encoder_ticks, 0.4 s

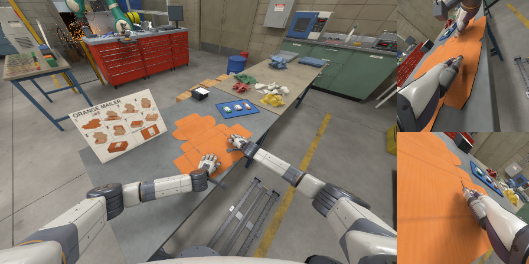R joints 36 39 -56 78 15 -40 52, 648 -263 771, 18 -1 -98, 98 0 18, 30, tips 55 104 74, 27 143 97, 4 154 101, -18 144 99, -40 123 85. L joints 41 14 -85 91 -2 -60 70, 494 -81 770, 17 -7 -98, -91 38 -18, 30, tips 56 -104 74, 27 -143 97, 4 -154 101, -17 -144 98, -39 -121 88. Torso joints 744. Base. Head -2 45. Camera 128 -1 1459, 71 -3 -70, -4 -100 0
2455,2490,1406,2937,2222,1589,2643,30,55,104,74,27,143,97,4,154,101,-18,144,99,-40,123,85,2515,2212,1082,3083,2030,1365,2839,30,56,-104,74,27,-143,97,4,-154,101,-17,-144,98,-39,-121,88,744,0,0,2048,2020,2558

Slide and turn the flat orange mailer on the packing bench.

2500,2510,1348,2884,2370,1668,2514,15,55,104,74,27,143,97,0,142,113,-18,143,98,-40,123,85,2497,2154,1076,3057,2024,1296,2870,15,56,-104,74,27,-143,97,9,-138,115,-17,-143,100,-40,-123,86,744,0,0,2048,2020,2558
